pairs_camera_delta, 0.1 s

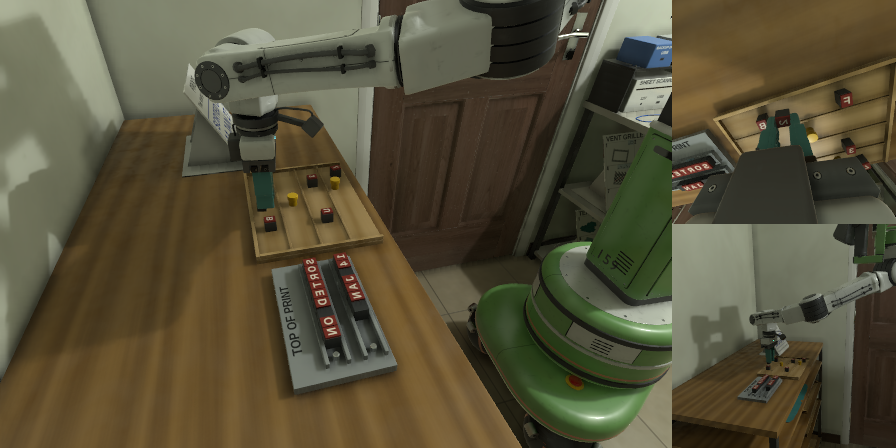R -122 -47 675, 0 81 59, -11 -59 80, 19. Base. Camera 412, 0 -81 -59

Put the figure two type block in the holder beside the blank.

position x=+1 y=-15 z=-11 rotation rx=+0.1 ry=+0.0 rz=+0.0 grip=-19 | base forward=+0 left=+0 turn_left=+0.0
